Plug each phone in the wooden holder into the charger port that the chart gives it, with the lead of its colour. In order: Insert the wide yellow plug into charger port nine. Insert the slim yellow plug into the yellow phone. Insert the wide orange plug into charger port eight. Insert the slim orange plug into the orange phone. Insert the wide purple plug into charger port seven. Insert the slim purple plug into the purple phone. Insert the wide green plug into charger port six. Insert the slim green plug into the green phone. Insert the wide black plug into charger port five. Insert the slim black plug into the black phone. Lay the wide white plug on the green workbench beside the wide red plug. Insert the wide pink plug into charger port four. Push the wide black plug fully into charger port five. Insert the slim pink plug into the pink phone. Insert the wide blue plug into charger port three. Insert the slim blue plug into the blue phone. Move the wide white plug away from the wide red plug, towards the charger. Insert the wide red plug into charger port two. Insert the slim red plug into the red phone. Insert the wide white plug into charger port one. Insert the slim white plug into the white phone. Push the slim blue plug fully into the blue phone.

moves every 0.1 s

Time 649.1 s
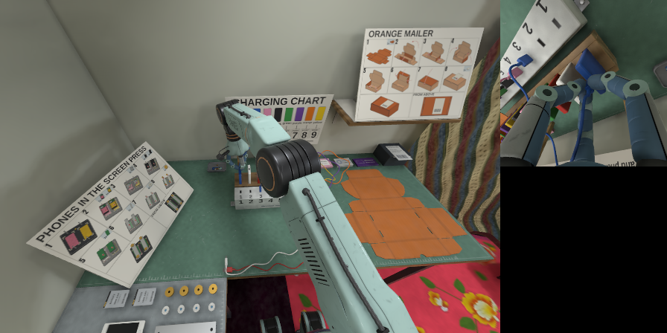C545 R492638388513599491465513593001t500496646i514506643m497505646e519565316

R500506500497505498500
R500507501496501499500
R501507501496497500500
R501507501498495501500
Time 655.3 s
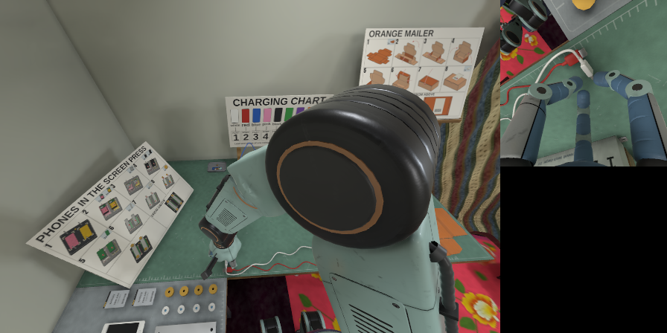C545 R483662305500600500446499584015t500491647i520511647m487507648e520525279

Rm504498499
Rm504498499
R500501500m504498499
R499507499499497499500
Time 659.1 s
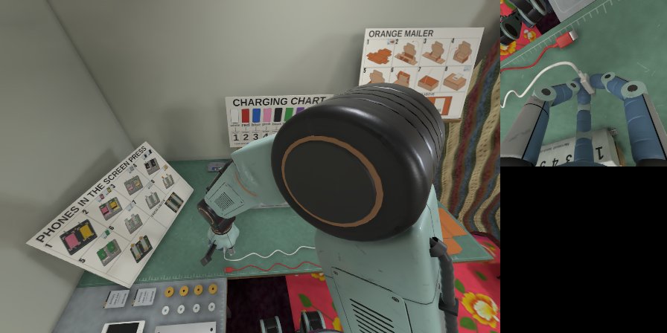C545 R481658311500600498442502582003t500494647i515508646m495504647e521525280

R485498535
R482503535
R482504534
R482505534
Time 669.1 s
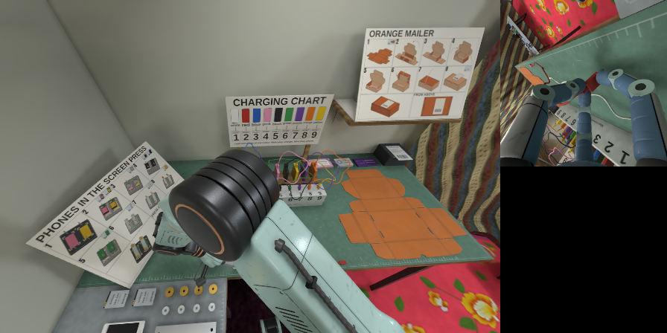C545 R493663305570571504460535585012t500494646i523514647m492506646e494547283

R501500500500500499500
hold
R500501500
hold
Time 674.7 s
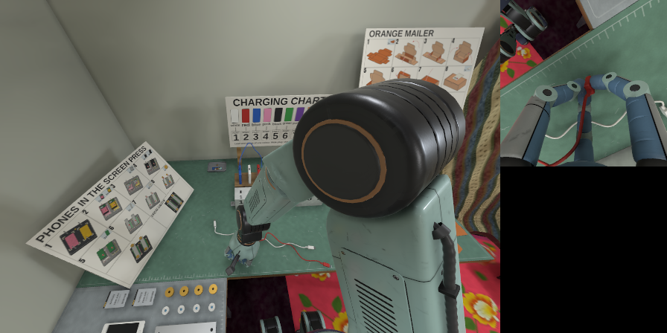C545 R493666305484598493446498584002t500496646i515509644m495505645e527526284

R487475499500500497500t500519488i481489488m521486483
R475467497500501495500
R465464495500501493500
R457467494500500493500t500521486i479487486m524484480
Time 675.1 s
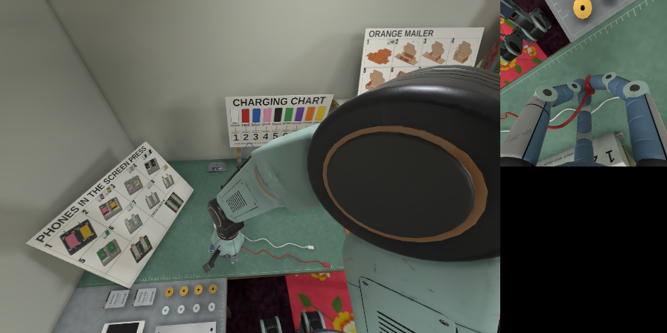C545 R481652304492599493446502584002t500496646i515509644m495505645e527521276

R453470496500501493500t500523484i476486483m527483477
R454471501500501492500t500526481i473484480m529482473
R462472509500501493500
R485478525500501493500
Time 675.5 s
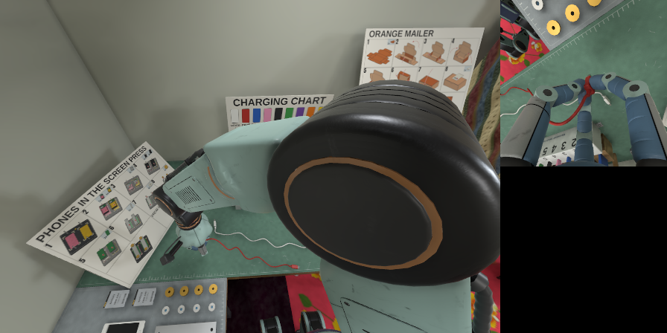C545 R464639306504600494448507585002t500496646i514508644m495505645e520523274

R509485541500501493500
R527491546501500494500
R537496541501500496500
R541497539
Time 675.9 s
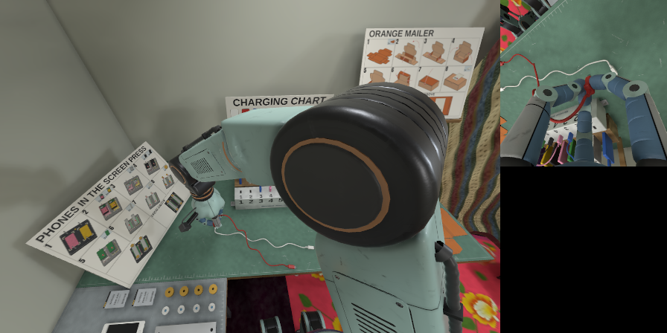C545 R476636325511599494449511585002t500496646i514508644m495505645e521525279

R541497540500500499500
R540498540
R538499540501500499500t500523484i476486483m526483477
R534500543t500525481i473485480m529482473
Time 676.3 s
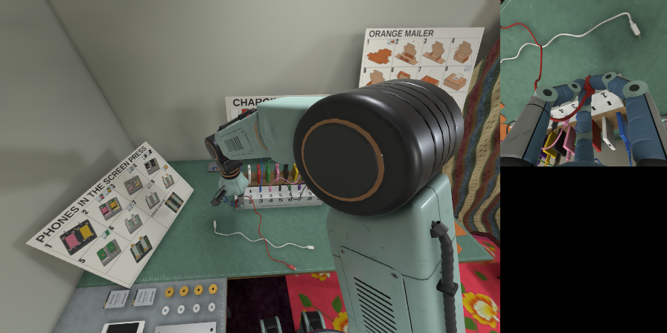C545 R493635342511599494449511585002t500496646i514508644m495505645e527526285

R529501546
R522503546
R515506542
R510511534
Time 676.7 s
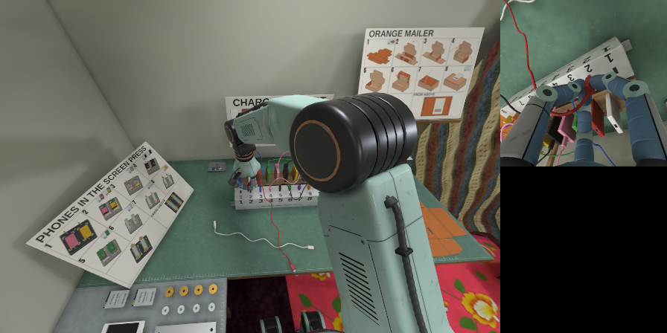C545 R501636359511599494449511585002t500496646i514508644m495505645e529533295

R507514525
R505516515
R502515507t500520486i479488486m523484480
R500509503t500518489i482489489m521486484
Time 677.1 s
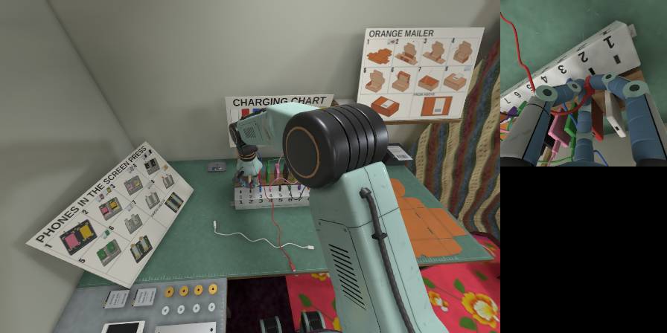C545 R504643367512599494449511585002t500496646i514509644m495505645e528539301

hold
Rt500518488
Rm521486483
R500501500
R500505499499499499500t500519488
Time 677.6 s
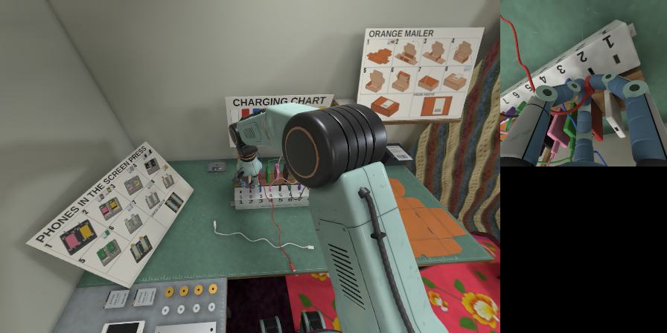C545 R504643367512599495449511585002t500496646i515508644m495505645e528539302

R500509499499498499500
R500509500499498499500
R500506500
R500504500
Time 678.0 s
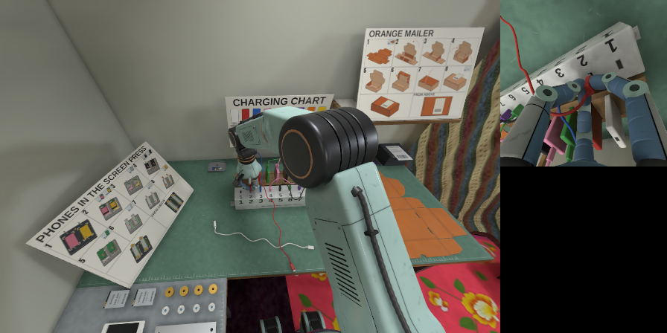C545 R504647367513599493447513584002t500496646i515508644m495505645e527541303

R500503500
R500503500
R500503500
R500503500t500520487i480489488m522485482
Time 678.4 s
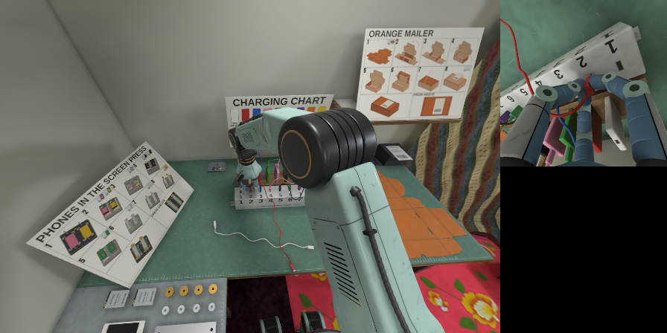C545 R504648367513599494447513584002t500496646i515508644m495505645e527542303

Rt500522484i477487484m525484478
Rt500525482i474485482m528482475
Rt500526481i473485480m529482473
hold
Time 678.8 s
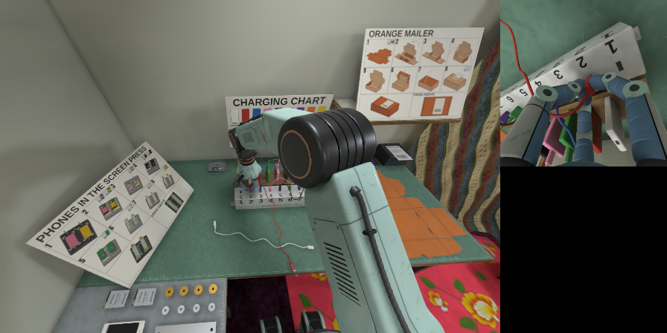C545 R504648367513599494447513584002t500496646i514508644m495505645e527542303

R500503500
R500505500500501500500
R500508500500504500500
R500510499500505500500
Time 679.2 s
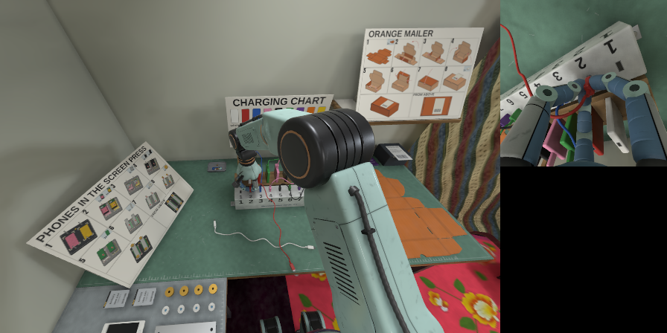C545 R504649367513599493450512586001t500496646i514508643m496504645e527542304

R500510500500498500500i474485481
R501510500500491500500
R500507499502495500500
R500507498503502499500
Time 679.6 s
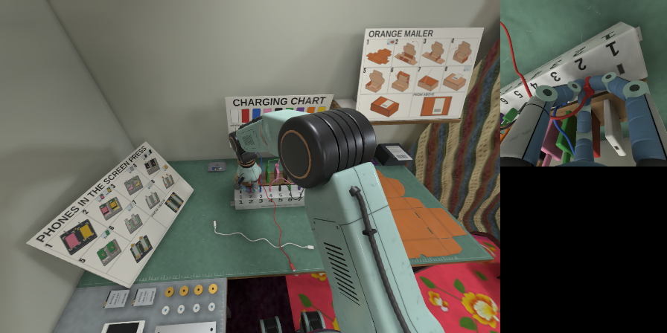C545 R504650367513599497446510584001t500496646i514508643m495504645e527542304

R499507499500505497500
R499507500496505496500
R500507501494501499500
R501507501495497502500
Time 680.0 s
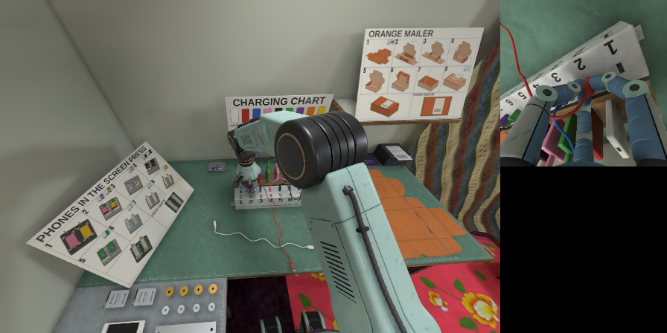C545 R504650368514599491449515585001t500496646i514508643m495504645e526544305

R502508500499495504500
R502508499502496505500
R501507499502500501500
R500507499501502497500
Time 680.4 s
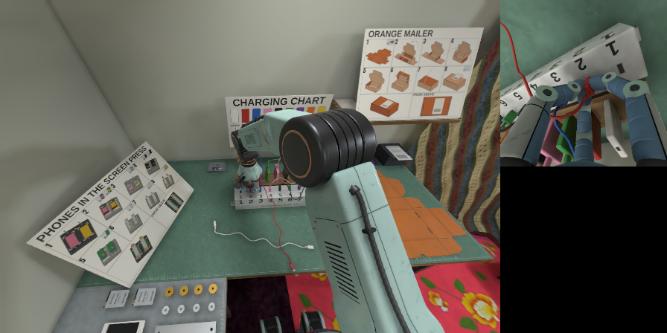C545 R504650368511599494446511584001t500496646i514508643m495504645e527542304

R499507499500502497500
hold
hold
R500505499499500499500t500525482i474486483m528482475
R500503499t500515489i481489489m519487484
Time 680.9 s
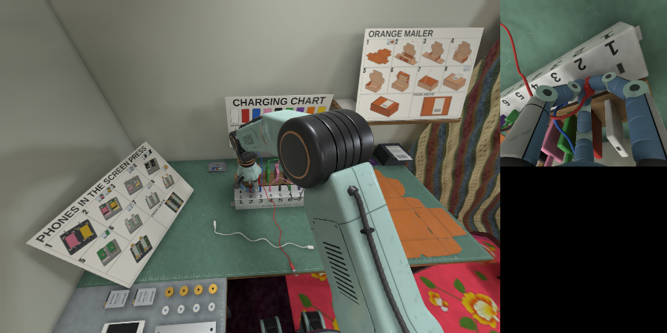C545 R504650367513599494447512584001t500496646i514508643m495504645e527543304

R500502499t500495497i495497498m500498496
R500502499t500483500i506503503m485507501
Rt500481501i507505503m484509502
Rt500484502i508505504m485509504
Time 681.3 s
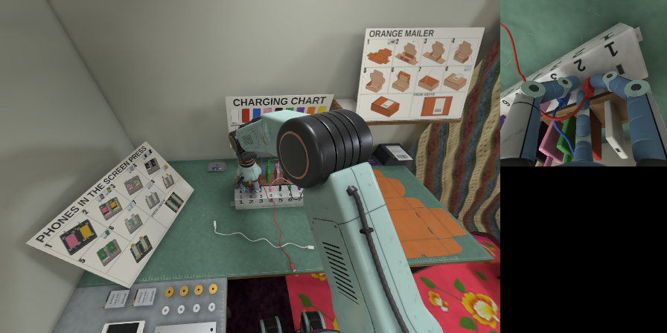C545 R504650367513599493448513584020t500482646i518510645m486508645e527543304

R501498500t500493501i504503502m493504502
R500495500
R500491500t500501500i501501500
R499486500
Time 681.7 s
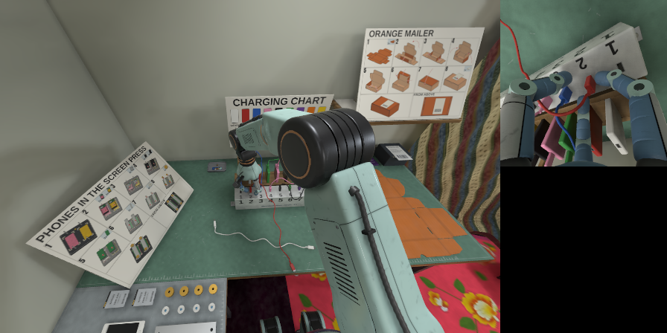C545 R504648367513599493448513584033t500475647i522513647m479512647e527542303

R497480500i500500499
R495478500
R496486500
hold
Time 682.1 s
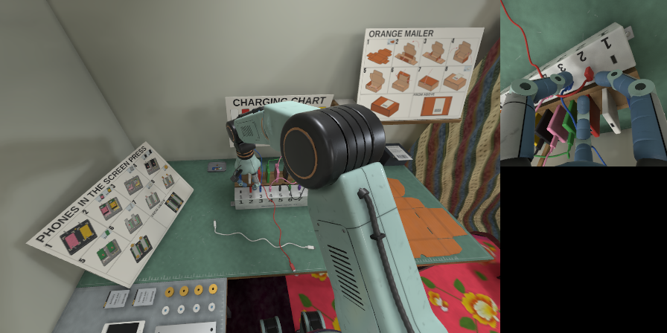C545 R503641367513599494447512584033t500476647i521512646m479512647e527539301

hold
R500500500
R499498500
R494489499
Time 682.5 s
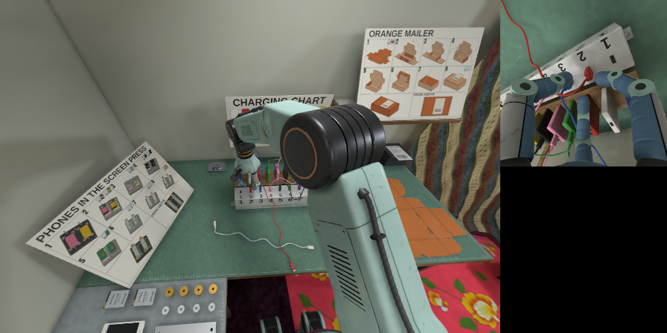C545 R502639367513599493448513584033t500476647i521512646m479512647e527539301

R488478498500499500500
R484468491499493501500
R484464480498484502500
R494476466497473503500
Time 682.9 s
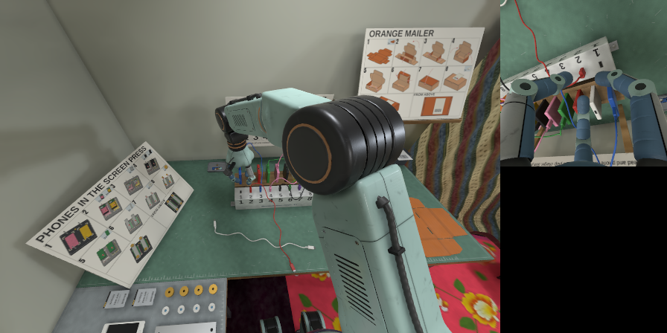C545 R496626361512599494433512574033t500476647i521512646m479512647e527534295

R506491454496463504500
R515501449495459505500
R519505449495458505500
R525512455496458504500
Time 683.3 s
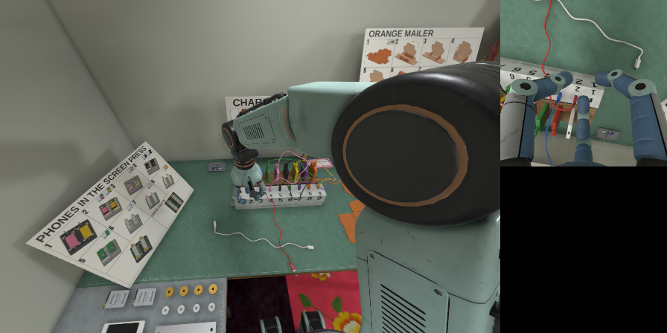C545 R502627339508600495403509521033t500476647i521512646m479512647e534521280

R531518462497458504500
R537522468497458504500
R539525473497458504500
R541527475498457504500
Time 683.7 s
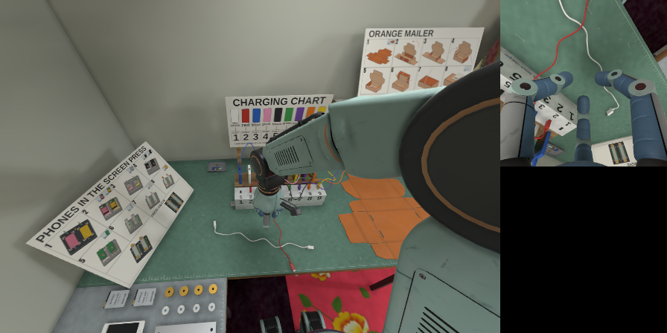C545 R518637325504600495409502458033t500476647i521512646m479512647e542516272

R539526476499459503500
R535523479499465502500
R528518483499474502500
R521514487500485501500
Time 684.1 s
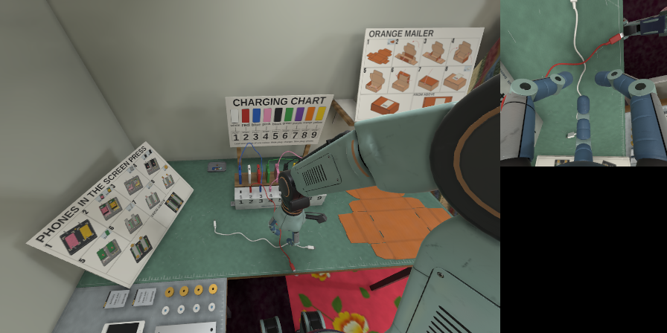C545 R532647317501600495438497422033t500476647i521512646m479512647e546515269

R514509492500495500500
R506504496
hold
R500500500
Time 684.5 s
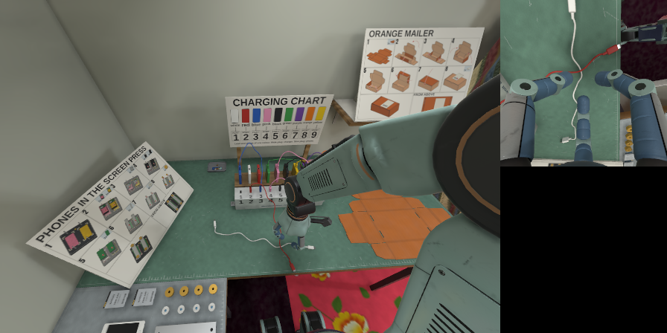C545 R534648315502600495439497421033t500476647i521512646m479512647e547515270

hold
B499500499
B491500492
B478501480
B470502473
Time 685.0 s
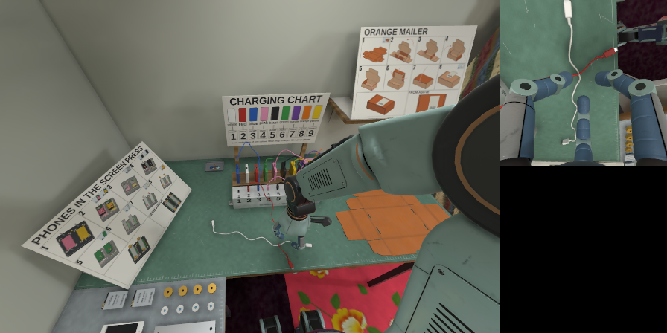C545 R535649315502600495439497421033t500476647i521512646m479512647e547515268

B473502476
B486501488
hold
hold
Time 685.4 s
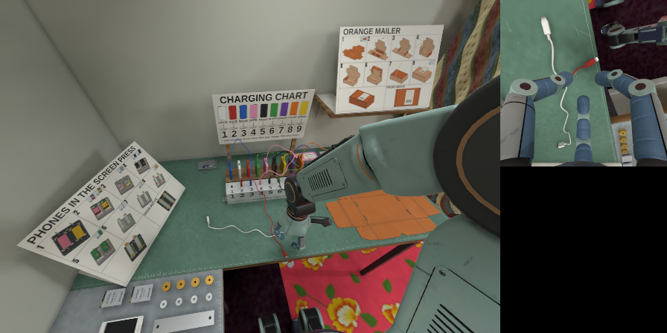C545 R535648315502600496439498421033t500476647i521512646m479512647e547515270

hold
hold
hold
hold
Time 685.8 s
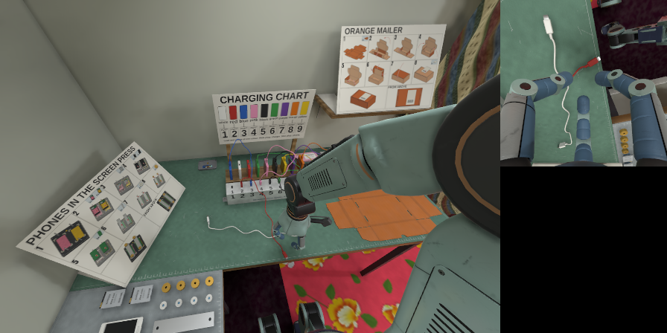C545 R535648315502600495439498421033t500476647i521512646m479512647e547515270

R495514499500498500500
R490527497500496500500
R488532497500495500500
R489529498500495500500
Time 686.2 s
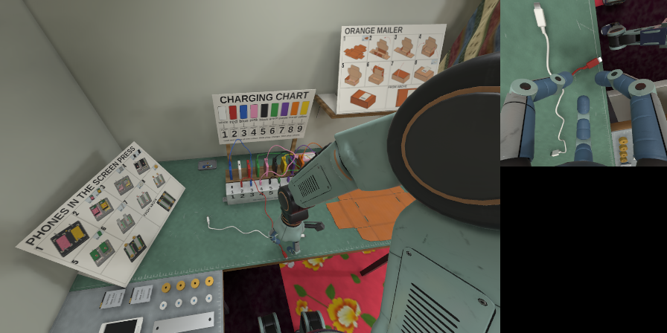C545 R531658314502600495443497418033t500476647i521512646m479512647e543519278

R494517499
R498506499
hold
hold
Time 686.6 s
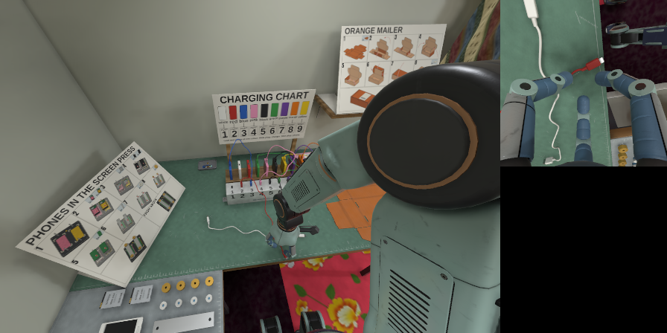C545 R530662314503600495445497417033t500476647i521512646m479512647e541521282

Rt500504501i504502500m503499501
hold
Rt500505500i505503500
Rt500506499i505503500m504498499
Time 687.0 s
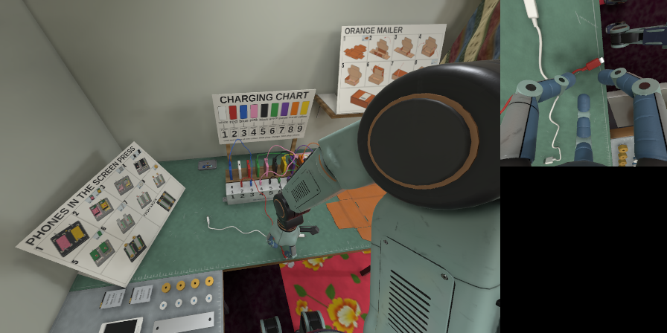C545 R530662314502600495445497417031t500481647i526515646m481511648e541521282

Rm505497499
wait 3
Rm501499500
hold
hold
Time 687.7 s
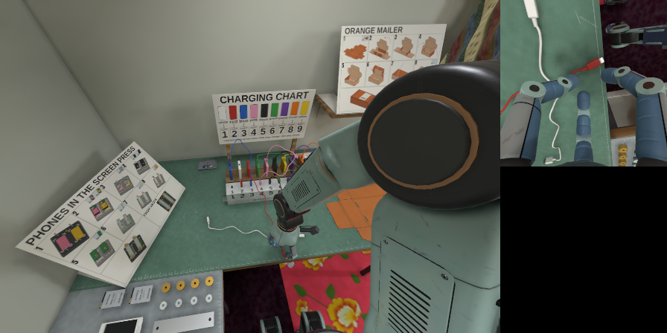C545 R530662314502600495445497417027t500485646i529517646m486508647e541521282

R500508507500502500500
R501516512500504501500
R501517509
R500513503501501500500
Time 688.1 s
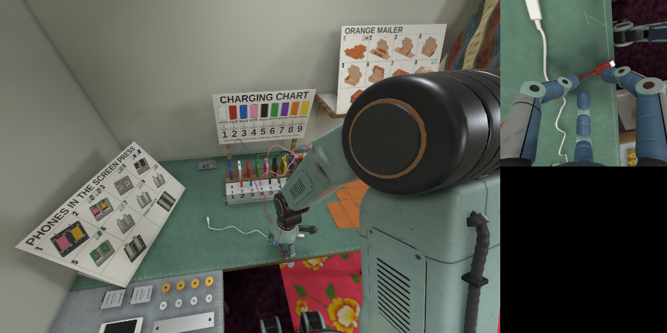C545 R530667317501600495442497419027t500485646i529517646m487508647e540525288

R500508500
R500505500
R499503502
R498502505i501500501
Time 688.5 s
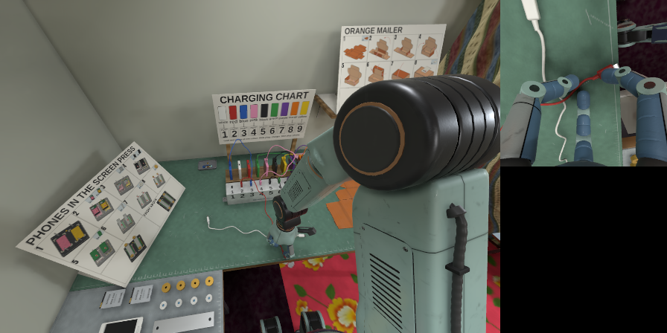C545 R530670318502600496442498419027t500485646i529517646m487508647e539526290

R497502507
R496502508
R496502507
R497502506
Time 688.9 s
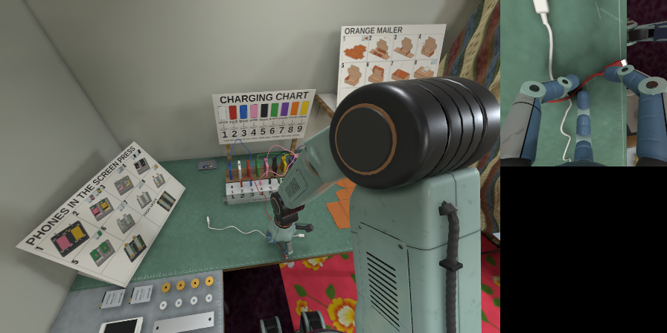C545 R528670320502600495442497419029t500485646i532518646m487508647e539527291

hold
Ri498499500
hold
R500501500
hold
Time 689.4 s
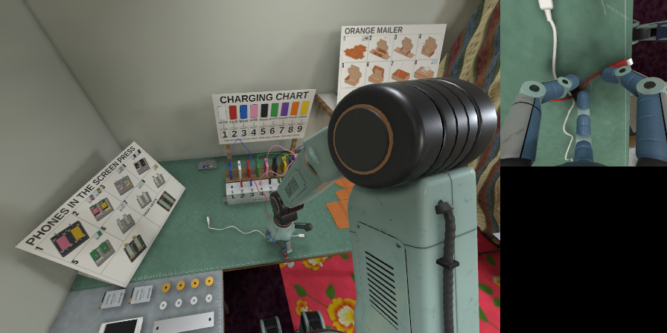C545 R528670321502600496442498419027t500485646i530517646m487508647e539528291

R500499500
R500495500
R500490497i499500500
R499484492
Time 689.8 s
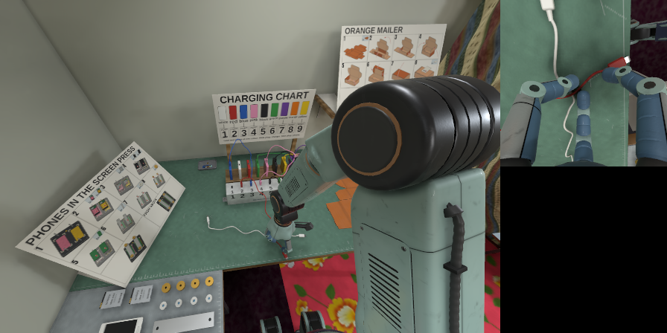C545 R528668321502600496442498419027t500485646i530517646m487508647e539526289

R499484491
R499487493
R499492496
hold
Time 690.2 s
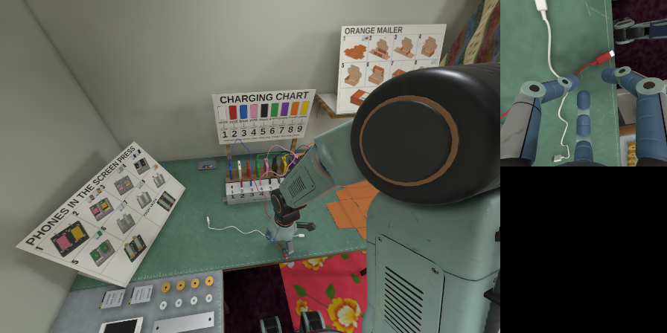C545 R528662318502600496442498419027t500485646i529517646m487508647e541522283

hold
R501500498
R507501490502500501500
R512503483504500502500
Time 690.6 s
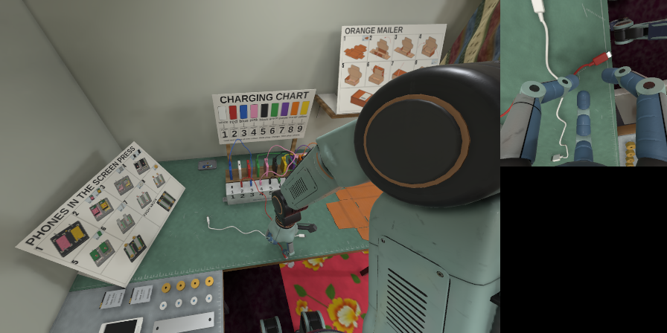C545 R529662316501600497442498419027t500485646i529517646m487508647e541521282

R512510484504499502500
R508517489503499502500
R503518495
R501515498
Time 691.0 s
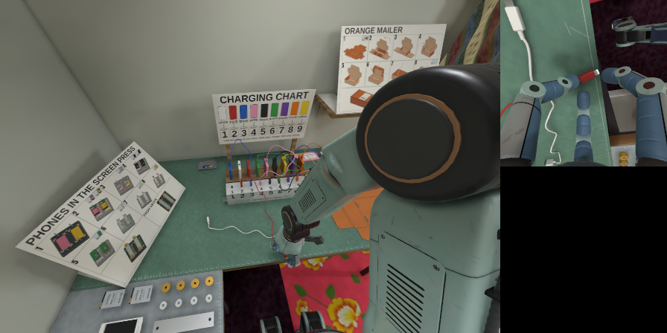C545 R532668311498600502442500418027t500485646i529517646m487508647e542523285

R499508501
R498503504
R497501506
R497500508
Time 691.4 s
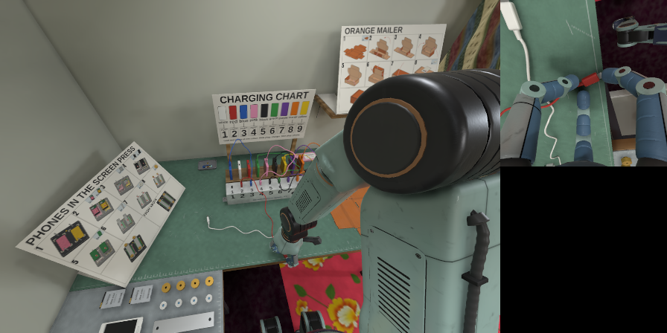C545 R532670312499600501443500418027t500485646i529517646m487508647e541525288

R497500508
R497500507
R498498503
R499494500i499499500
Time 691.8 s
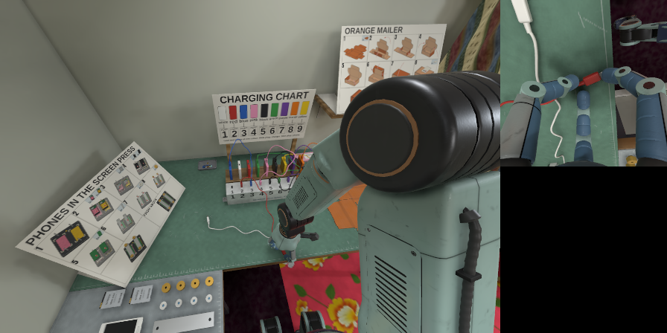C545 R530670315499600501443500418027t500485646i529517646m487508647e540525288

R497487502498500499500
R493482505496500497500
R493484506496500497500
R494488504496500498500
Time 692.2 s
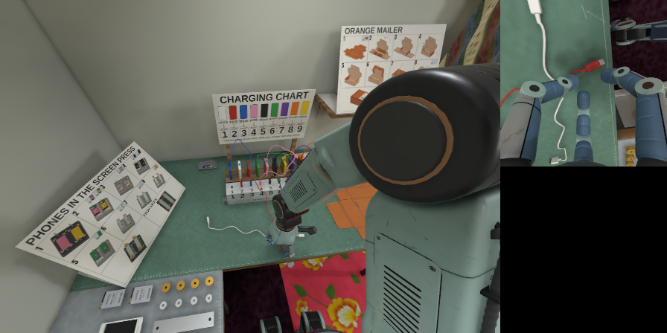C545 R528664316501600498442499418026t500485646i528516646m487508647e540522284

R497494502
R499498501
hold
hold
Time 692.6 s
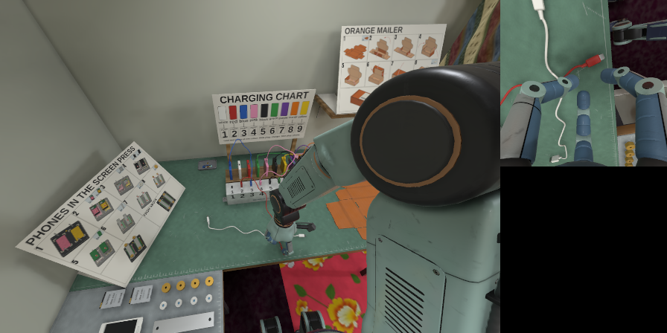C545 R527662317502600495442497418026t500485646i528516646m487508647e540522283

hold
R505508501499503500500
R509515501499506500500
R507516501499505500500
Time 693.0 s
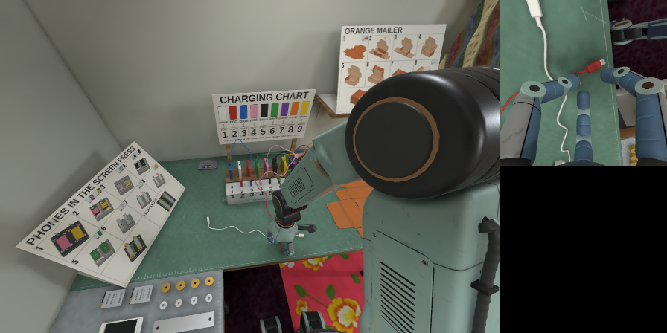C545 R529664317502600494440497420026t500485646i528516646m487508647e540524287

R503514501500502500500
R501511500
R501508500
R501504499
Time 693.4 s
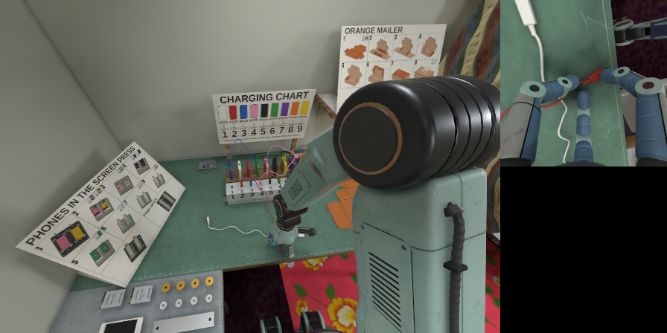C545 R530670317502600494437496422026t500485646i528516646m487508647e540527290

R501503498
R501503497
R501503498
R500503499
